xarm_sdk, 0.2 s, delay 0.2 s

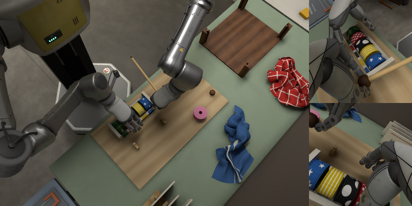R 501 -14 91, 0 14 -99, 100 -1 0, 104, tips 9 -10 133, 25 111 135, 7 112 136, -12 113 131. L 549 122 137, -15 24 -96, 14 97 22, 10, tips 15 -31 133, 17 -66 135, 7 -48 67, -11 -47 60. Base. Camera 798 -164 1093, -25 24 -94, 69 72 0
right.set_servo_cartesian([500.9, -13.8, 90.8, -179.8, -8.3, 89.5])
right.set_gripper_position(850)
right.move_thumb(8.7, -10.4, 132.9)
right.move_index(25.0, 110.9, 135.4)
right.move_middle(6.7, 112.5, 135.6)
right.move_ring(-11.8, 113.4, 130.9)
left.set_servo_cartesian([549.0, 121.7, 137.1, 167.2, -10.0, 174.2])
left.set_gripper_position(81)
left.move_thumb(15.4, -31.1, 133.3)
left.move_index(16.8, -65.9, 134.5)
left.move_middle(7.0, -48.4, 67.5)
left.move_ring(-10.7, -46.7, 60.2)
base.move(0.0, 0.0, 0.0)

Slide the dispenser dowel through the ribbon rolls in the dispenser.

right.set_servo_cartesian([494.6, 30.4, 73.3, -180.0, -5.2, 89.4])
right.move_thumb(8.6, -9.5, 133.6)
right.move_index(25.1, 112.9, 134.7)
right.move_middle(6.7, 112.7, 135.6)
right.move_ring(-11.7, 113.5, 130.9)
left.set_servo_cartesian([537.2, 180.9, 127.5, 167.8, -9.9, 192.1])
left.set_gripper_position(0)
left.move_thumb(19.3, -65.3, 119.1)
left.move_index(23.0, -35.0, 119.9)
left.move_middle(7.0, -48.4, 67.9)
left.move_ring(-10.6, -46.0, 60.6)
